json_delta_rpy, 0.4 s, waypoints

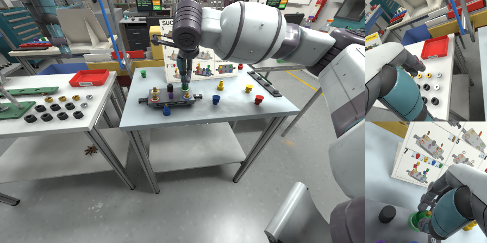R 671 -406 80, 0 0 -100, 68 -74 0, 10, tips 21 42 153, 34 73 154, 8 72 154. L 768 -45 265, 0 0 -100, -100 0 0, 119, tips 22 14 152, 30 -130 154, 6 -130 154. Base. Camera 241 -50 374, 55 -44 -71, -62 -78 0

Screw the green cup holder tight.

{"right": {"position": {"x": -0.7, "y": -0.6, "z": 0.0}, "rotation": {"roll": -0.1, "pitch": 0.1, "yaw": 14.4}, "grip": 0.14, "thumb": {"thumb_x": 0.1, "thumb_y": -3.2, "thumb_z": -0.2}, "index": {"index_x": 0.0, "index_y": 4.7, "index_z": 0.0}, "middle": {"middle_x": 0.6, "middle_y": 6.1, "middle_z": 0.1}}, "left": {"position": {"x": 0.0, "y": -0.3, "z": -0.1}}}
